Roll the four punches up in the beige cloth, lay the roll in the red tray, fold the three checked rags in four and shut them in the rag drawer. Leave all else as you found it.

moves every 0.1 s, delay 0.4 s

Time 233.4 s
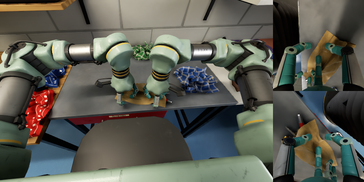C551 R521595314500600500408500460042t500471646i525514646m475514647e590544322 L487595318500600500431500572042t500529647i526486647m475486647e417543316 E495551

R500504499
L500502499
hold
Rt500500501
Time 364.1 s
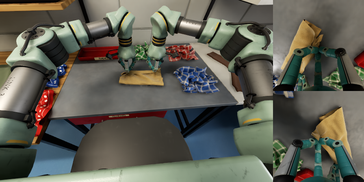C551 R526590365501600500414500449000t500492643i505505643m496501641e583534323 L488591363500600500413500548000t500509643i506497642m496496641e434535319 E495551

R499504508 L499504506
R499504508 L499504506
R500505508 L499504506
R500505508 L499504505
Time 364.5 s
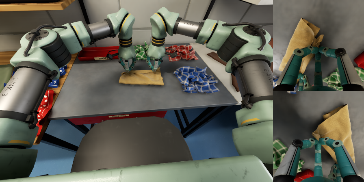C551 R526592367500600500414500449000t500492643i505505643m496501641e581535324 L488592365500600500413500548000t500509643i506497642m496496641e435536319 E495551

R500505507 L499505505
R499505507 L499505505
R499504507 L499505504
R499503505 L499503503
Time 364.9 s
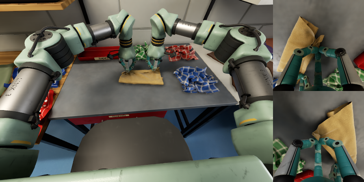C551 R526594371500600500414499448000t500492643i505505643m496501641e579536325 L488594368500600500413500549000t500509643i506497642m496496641e437537319 E495551

hold
hold
L500499499
hold
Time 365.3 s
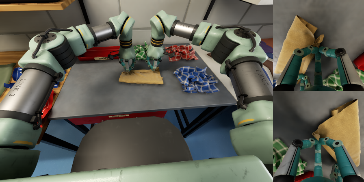C551 R525596373500600500414499448000t500492643i505505643m496501641e577537325 L488596370500600500413500549000t500509643i506497642m496496641e438538319 E495551

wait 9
R500499502 L499499499
R500499505
R499500507500500499500 L499500500
R499500508
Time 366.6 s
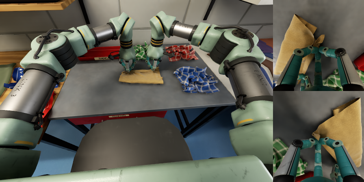C551 R525596374500600500414500448000t500492643i505505643m496501641e577537325 L488596370500600500413500549000t500509643i506497642m496496641e439538319 E495551

R499500508 L499500500
R499499507 L499500500
R499499505501500500500
hold
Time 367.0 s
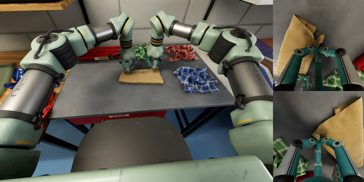C551 R525597376500600500414500448000t500492643i505505643m496501641e575537326 L488597370500600500413500548000t500509643i506497642m496496641e439538319 E495551

hold
hold
hold
R500499499
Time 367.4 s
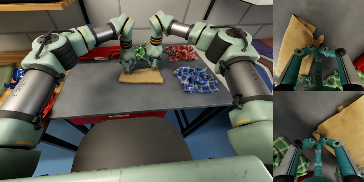C551 R525597378500600500414500448000t500492643i505505643m496501641e573538326 L488597371500600500413500549000t500509643i506497642m496496641e439538319 E495551

R500500500t500516490i481487484m518491486 L499500500t500485491i481511486m517512486
R500500501t500503498i495495496m504499498 Lt500497498i495503497m504504497
R500500502t500492503i508503503m491507504 L499501502501500500500t500509503i509495504m490496504
R500500503t500488503i513505504m486510505 L499500502t500511504i512493505m486494505
R500500504t500490503m489508504 L499500503t500512504i514491505m486493505
R499500504t500493501i509504502m492505502 L500500504t500506502i512493504
R499499504t500496500i505503500m495503501 L500500505t500503500i510494502
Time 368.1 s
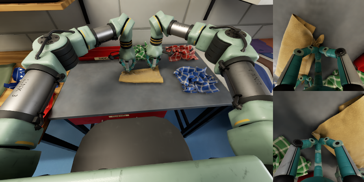C551 R525597379500600500414500448001t500490644i506505643m494502642e573538326 L488597371500600500413500549001t500511643i507496642m494496642e439539320 E495551

R499499506 L500500506i508496502m498499500
R500499507t500497500i502502500m497502500 L499500507t500502500i507496501m498499500
R500499508 L499500508
R499499508t500498500i502501500m498501500 L499500509t500502500i503497500m498499500
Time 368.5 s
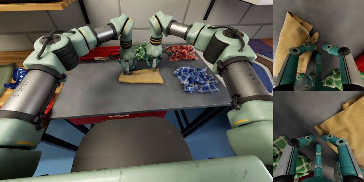C551 R525598381500600500414500448026t500479646i518510647m482510646e571538327 L488597373500600500413500548029t500522647i520489647m481489647e441539320 E495551

R499499508 L499500511
R499498508t500499500m499501500 L499500513t500502500i499499500m499499500
R500498508 L499500515t500501500i498501500
R500498508t500498500i501501500m499501500 L499500514t500501500i497502500m499499500
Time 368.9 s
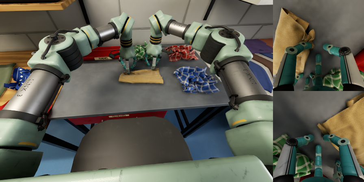C551 R525598384500600500414500448032t500476646i520512646m479512646e569538327 L488597376500600500413500548036t500524647i527485647m479488647e444539320 E495551

R500498506 L499499510t500501500i496502500
R500497503t500498500i502501500m498501500 L498498506t500502500i497502499m498499500
R500494500500499500500 L497495502501501501500i497502499
R501490498500498500500t500499500i502501500 L498491499501502501500i498502499
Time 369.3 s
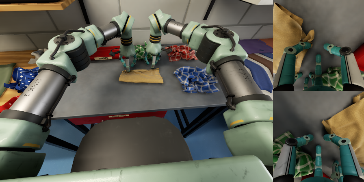C551 R525598387500600500414500448034t500475646i522512646m478513646e565538328 L488597381500600500413500548039t500525647i527484647m478487647e452539320 E495551

R501487497500497500500 L498487498501503500500t500501500
R502484495500496500500t500498500m499501500 L497484497500504500500t500501500i501500500m499499500
R502481494500495500500t500499500 L496481497500505500500t500501500
R502480493500494500500 L496481497500506500500t500501500
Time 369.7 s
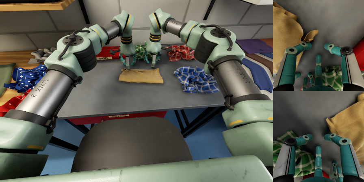C552 R525597388500600500415500448038t500473646i523514646m477514646e564537328 L487597383500600500413499549039t500527647i524486647m477486647e456539319 E495551

R502485494i501500500m499500500 L497485497
R501491495 L497491497
hold
hold
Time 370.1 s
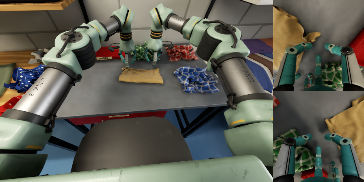C552 R526591387500600500418500443040t500471646i524514646m476514646e565534327 L487591383499600500416499554040t500528647i524486647m476486647e456535319 E495551

hold
hold
hold
R499498498 L499499496
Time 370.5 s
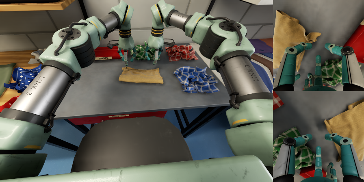C551 R527589386500600500419500442041t500471646i525514646m475514647e566533327 L486589383500600500417499556041t500529647i525486647m476486647e456534319 E495551

L499499494
R499498497
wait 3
R503496495500493500500t500498500i501501500m499501500 L496496494500508500500t500501500i501499500m498499500
R505494491500487500500t500496500i503502500m497502500 L493494491500515500500t500503500i503498500m497498500
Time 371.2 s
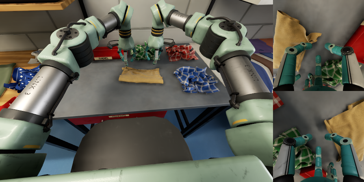C552 R526589386500600500419500442041t500471646i525514646m475514647e566532327 L486589382500600500417499555041t500529647i525486647m476486647e454534319 E495551

R508493487501482500500 L490492488500521500500t500503500
R507493485501480500500t500496500i503502500m497502500 L490492486500523500500t500503500i503498500m497499500
R508493485500479500500t500498500m498501500 L490493486500523499500t500503500i503499500m497499500
R507494485500479500500t500497500i503502500m497502500 L491495486499523499500t500504500i503498500m497498500
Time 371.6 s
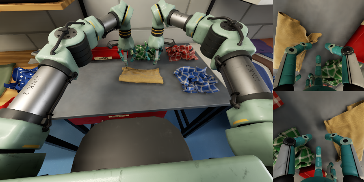C552 R527589385500600500422500437044t500470646i526515646m474515647e568532327 L486589381499600500421499561043t500530647i525485647m474485647e451533319 E495551

R507495484500480500500 L492495486499523500500
R506495484500480500500t500497500i503502500m497502500 L493496486499523500500t500503500i503498500m497498500
R506495483500480500500 L493496485500523500500t500502500
R506496483500480500500t500497500i503502500m497502500 L493496485500522500500t500503500i503498500m497498500
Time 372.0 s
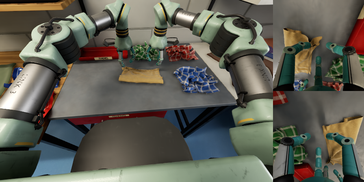C551 R530587380500600500439500421051t500466646i529517647m471517647e574530325 L483587378500600501439500579051t500534647i529483647m471483647e443531319 E495551

R505497482500480500500 L493497485500522500500
R505498482500480500500t500497500i503502500m497502500 L495498485500522500500t500503500i503499500m497499500
R504498482500480500500i502501500m498501500 L496499485500522500500
R504499481499480500500t500497500i503501500m497501500 L497499485500522500500t500503500i503499500m497499500e489503499
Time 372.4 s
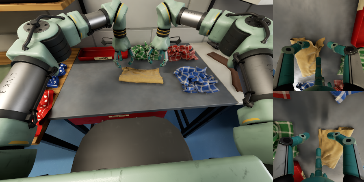C552 R532586375500600501458501409058t500463646i532519647m468519647e580528323 L481586373500600500462500592058t500537647i532481647m468481647e436529318 E495551

R503499481499480500500i502501500 L496499484499521500500
R503500480500480500500t500497500i503502500m497501500 L497500484499521499500t500503500i503498500m497498500
R503501480500480500500m498501500 L496501484500522499500
R503502479500479500500t500497500i503502500m497502500 L497502483500523500500t500503500i503498500m497498500
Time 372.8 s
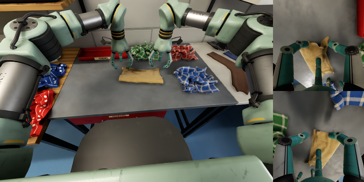C551 R534586370500600501480501402064t500460646i535520647m465520647e586527321 L479586369500600500486500599064t500540647i535480647m465480647e431528317 E495551

R503503478500479500500 L497503483500523500500
R502503477500479500500t500497500i503501500m497502500 L498504482500523500500t500503500i503498500m497498500
R502504477500479500500i502501500 L498504482500523500500
R502505477500478500500t500497500i503502500m497502500 L498504482500523500500t500503500i503498500m497498500
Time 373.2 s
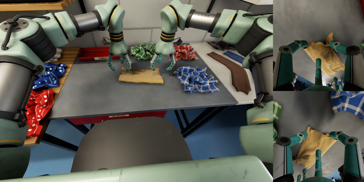C551 R535586364500600500503500400070t500457646i538522647m463521647e590527319 L478586364500600500511500599070t500543647i537478647m463478647e426528316 E495551

R501505476499478500500 L498505482500523500500i502499500
R501505477499479500500t500498500 L499505482500522500500t500502500
R500504483500485500500 L499504487500516500500
hold
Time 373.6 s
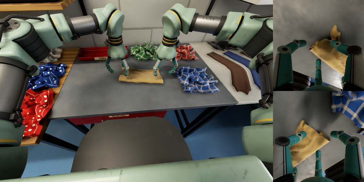C551 R536588357500600501527501404076t500454646i540523647m460523647e595527317 L478588359500600500536500593077t500546647i540477647m460477647e422528315 E495551

R500500496500497500500
hold
hold
hold
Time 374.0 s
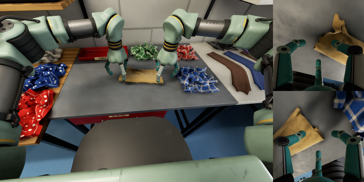C551 R536590351500600500545500411080t500452646i542524647m458524647e597527316 L478590354500600500554500584079t500548647i541476647m459476647e420528314 E495551

hold
hold
R499498500 L500499500
L500499501
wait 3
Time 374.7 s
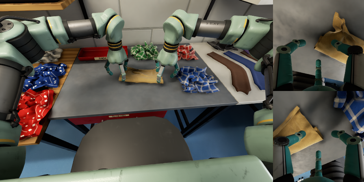C551 R536590351500600500546500411080t500452646i542524647m458524647e597527316 L478590354500600500555500584080t500548647i541476647m459476647e420528314 E495551

R500504500 L499504499
R500509501500499500500 L499509500500499500500
R501513501500498500500 L498513500500498500500
R502514502 L498515501
R502514502500498500500 L498515500500498499500
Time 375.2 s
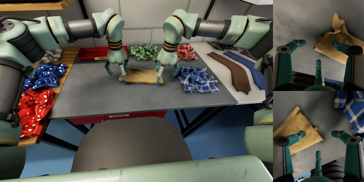C551 R536590351500600500546500411080t500452646i542524647m458524647e597528316 L478590355500600500555500584080t500548647i541476647m459476647e420528315 E495551

R502513502 L498514500500498499500
R501510501 L498509499
hold
L499501499
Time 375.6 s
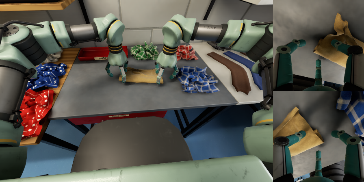C551 R537595352500600500547500412080t500452646i542524647m458524647e597530316 L477595355500600500553500585080t500548647i541476647m459476647e420532315 E495551

hold
hold
hold
L499500499
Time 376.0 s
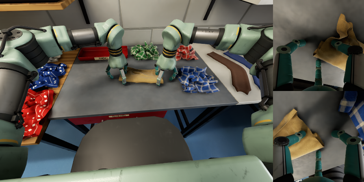C551 R537598352500600499548500412080t500452646i542524647m458524647e597532317 L477598355500600500552500586080t500548647i541476647m459476647e419534315 E495551

L499501499
L499503499
L500505499m500500499
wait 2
L499504499500500500500
hold
Lt500498500i497502500m503502500
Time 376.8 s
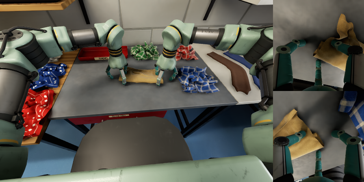C551 R537597353500600500548500412080t500452646i542524647m458524647e597532317 L477598356500600500552500586080t500548647i542476646m459476646e419534316 E495551

L500504499t500493499i491505499m509506499
Lt500485498i481511497m519511497
L501503499t500475494i469518491m530518491
L501503498t500502501i503498502m496498502
Lt500512503
Lt500519504
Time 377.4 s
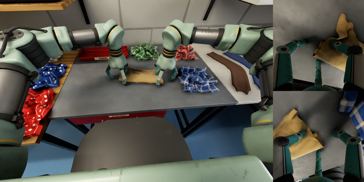C551 R537598353500600500548500412080t500452646i542524647m458524647e597532317 L477598356500600500552500586065t500542646i535479645m466480645e419534316 E495551

L499503498t500514502i513493502m488493502
Lt500509501i510495501m491495501
Li510495501m492495501
Lt500497500i502499501m498499501
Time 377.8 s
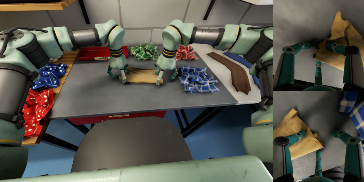C551 R537597352500600500548500412080t500452646i542524647m458524647e597532317 L478598356500600500552499586062t500543647i532481646m467481646e419534315 E495551

Lm501500500
Lt500495499i499501500m501501500
Lt500495499
Li495503500m505503500
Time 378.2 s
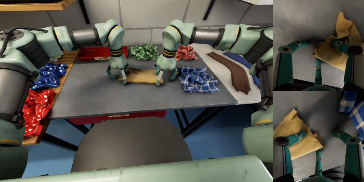C551 R537598353500600500548500412080t500452646i542524647m458524647e597532317 L477598356500600500552499586075t500549647i538478646m462478646e419534316 E495551

L500504499t500490498i486508497m515508497
Lt500483496i476513493m524513493
Lt500483496i477512493m523512493
Lt500491499i491505498m509505498
L500502498t500500503i503498504m497498504
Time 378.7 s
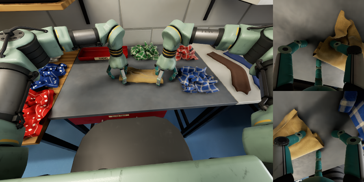C551 R537598353500600500548500412080t500452646i542524647m458524647e597532317 L477598356500600500552500586070t500543646i537479646m463479646e420534316 E495551

L500502498
L500503498
L500505498i502499502m498499502
L500505498m498499502
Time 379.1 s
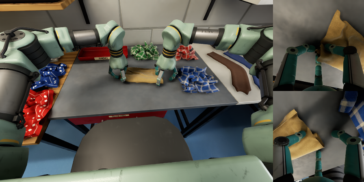C551 R537598353500600499548500412080t500452646i542524647m458524647e597532317 L478599356500600500552500586026t500527643i516491641m484491641e420534315 E495551

Lt500504502i503498502m497498502
L500504498t500506502i507496502m492496502
Lt500510502i511493502m488493502
Lt500511502i513493502m487493502
Lt500511502i513493502m487493502
Lt500509502i512493502m488494502
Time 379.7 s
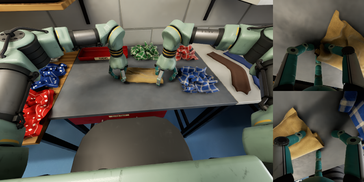C551 R537597353500600500548500412080t500452646i542524647m458524647e597532317 L478598356501600501552499586032t500527645i520489645m481488645e420534316 E495551

Lt500508501i511494501m489494501
L499505498i509494501m491495501
L500504498t500498500i498501500m502501500
Lt500488498i487508497m514508497
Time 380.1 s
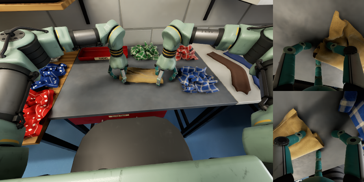C551 R537598353500600500548500412080t500452646i542524647m458524647e597532317 L478598356501600500552499586052t500535646i529484645m471483646e420534316 E495551

Lt500478494i474515491m526515491
Lt500472489i466519483m534520483
L500503498t500480492i476513488m523514488
Lt500493499i493504499m507504499
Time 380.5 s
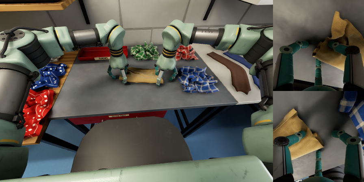C551 R537598353500600500548500412080t500452646i542524647m458524647e597532317 L478598356501600500552499586061t500539646i533481646m467481646e420534316 E495551

L501501498t500502504i502498506m498498505
L500503499t500503505i504496506m496496506
L500505498i504497505
Lt500500503i501499503m499499503
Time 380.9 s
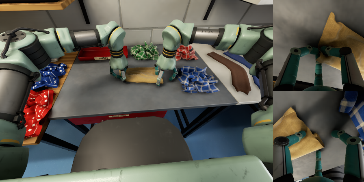C551 R537598353500600499548500412080t500452646i542524647m458524647e597532317 L478600355500600500552500586004t500514639i507497636m493497636e420535316 E495551

Lt500494500i492505497m508505498
L499505498t500486495i482511489m518511490
L499505498t500490496i486508491m514508491
Lt500503501i499501499m500501499
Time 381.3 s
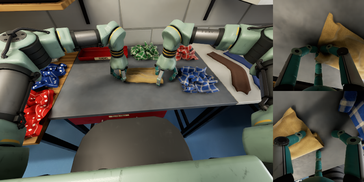C551 R537597353499600500548500412080t500452646i542524647m458524647e597532317 L479599356501600501552499586008t500514642i510494642m490494642e420535316 E495551

L500504498t500516504i515492503m485492503
Lt500521505i520489504m480489504
Lt500523505i522487505m478488505
Lt500521504i519489504m481489504
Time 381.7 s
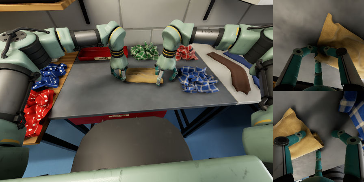C551 R537598353500600500548500412080t500452646i542524647m458524647e597532317 L479599356501600501552499586003t500511642i508495642m493495642e420535316 E495551

Lt500517503i516491503m484491503
L498505499t500513503i514492503m487493503
Lt500499500i499501500m501501500
L499505498t500483496i481511494m519511494
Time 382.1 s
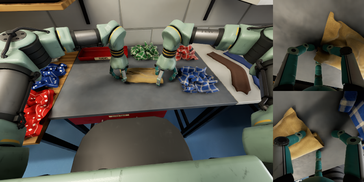C551 R531603355500600500547500412080t500452646i542524647m458524647e592537319 L473603358501600501552499585037t500527645i522487645m477487645e415540319 E495551

L499505498t500472490i468519484m532518485
L500503498t500472488i466520480m532518481
L500501498t500481492i478513487m522512487
L501500498t500493499i491504498m509504498
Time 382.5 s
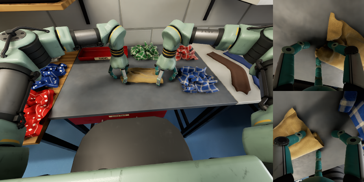C551 R531603355500600500547500412080t500452646i542524647m458524647e591537319 L473603358501600500552499585054t500536646i530483646m470483646e415539319 E495551

L501501498t500499502i497500502m503500502
L500504498t500500502i499499503m501499503
Lt500499502i499499503m502499503
Lt500500503i499499503m501499503
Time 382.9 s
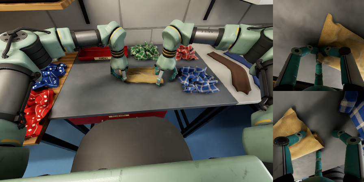C551 R537598352500600499548500412080t500452646i542524647m458524647e597532317 L479599355500600500552500586003t500513640i507498637m492497637e421535316 E495551

Lt500501503i501499503m499499502
Lt500502503i501499502m498499502
L499505498t500504503i502499502m497499502
L500505498t500508504i507496503m493496503
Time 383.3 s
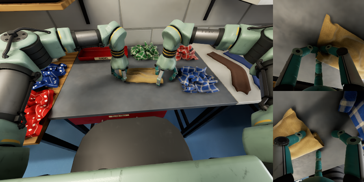C551 R537597353500600500548500412080t500452646i542524647m458524647e597532317 L479599356501600501552499586004t500512642i508496642m492495642e421535316 E495551

L500504499t500513503i513493503m488494503
Lt500514503i514492503m487493503
Lt500515503i514492503m487493503
Lt500513503i513493503m488493503
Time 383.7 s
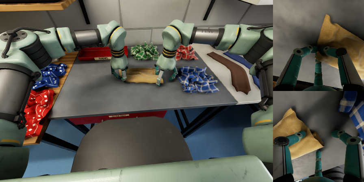C551 R537598353500600500548500412080t500452646i542524647m458524647e597532317 L479599356501600501552499586005t500511643i508495643m491494643e421535316 E495551

L499504498t500511503i512493503m489494503
Lt500510503i510494503m490495503
Lt500500501i498501500m501501500
Lt500487496i483510493m517510493
